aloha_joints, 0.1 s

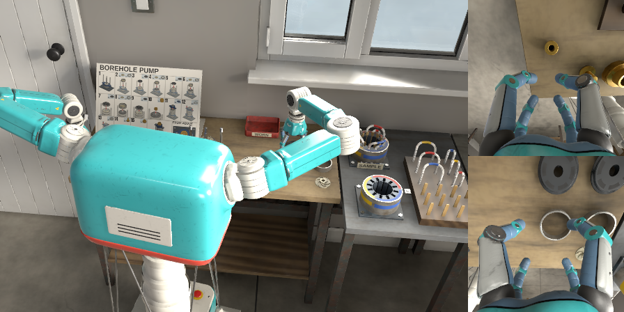R joints 85 70 -82 94 -82 79 -14, 506 -336 92, 0 1 -100, -57 -82 -1, 86, tips 0 -49 123, 49 0 123, 0 50 123, -49 0 123. L joints 81 109 -96 138 -91 65 6, 287 418 60, -1 0 -100, 79 -62 0, 42, tips 0 28 123, 27 0 123, 0 -28 123, -27 0 123. Torso joints 323. Camera -933 -469 1247, 74 18 -65, 25 -97 2
[1.418, 1.911, -1.674, 2.402, -1.591, 1.126, 0.101, 0.33, 0.000, 0.028, 0.123, 0.027, 0.000, 0.123, 0.000, -0.028, 0.123, -0.027, 0.000, 0.123, 1.487, 1.228, -1.425, 1.648, -1.436, 1.385, -0.248, 0.68, 0.000, -0.049, 0.123, 0.049, 0.000, 0.123, 0.000, 0.050, 0.123, -0.049, 0.000, 0.123, 0.323]

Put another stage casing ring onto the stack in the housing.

[1.418, 1.911, -1.675, 2.402, -1.591, 1.126, 0.101, 0.34, 0.000, 0.028, 0.122, 0.028, 0.000, 0.123, 0.000, -0.028, 0.123, -0.028, 0.000, 0.123, 1.442, 1.238, -1.432, 1.601, -1.454, 1.346, -0.305, 0.68, 0.000, -0.049, 0.123, 0.050, 0.000, 0.123, 0.000, 0.051, 0.123, -0.049, 0.000, 0.123, 0.323]
